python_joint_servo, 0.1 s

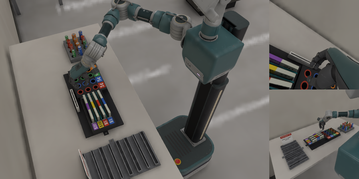R joints 84 65 -88 107 -124 70 -116, 568 -277 118, -5 2 -100, 96 -27 -5, 26, tips 15 26 125, 24 67 125, 6 67 125, -10 41 63, -22 40 57. Torso joints 703. Base. Camera 784 588 1179, -32 -52 -79, -86 51 1
arm.servo_j([1.464, 1.134, -1.536, 1.875, -2.158, 1.224, -2.024])
arm.gripper.move(0.026)
arm.move_thumb(0.015, 0.026, 0.125)
arm.move_index(0.024, 0.067, 0.125)
arm.move_middle(0.006, 0.067, 0.125)
arm.move_ring(-0.010, 0.041, 0.063)
arm.move_little(-0.022, 0.040, 0.057)
torso.move(0.703)
base.move(0.000, 0.000, 0.000)

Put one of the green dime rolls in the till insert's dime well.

arm.servo_j([1.452, 1.237, -1.525, 1.863, -2.153, 1.202, -2.053])
arm.move_ring(-0.010, 0.041, 0.065)
arm.move_little(-0.022, 0.039, 0.059)
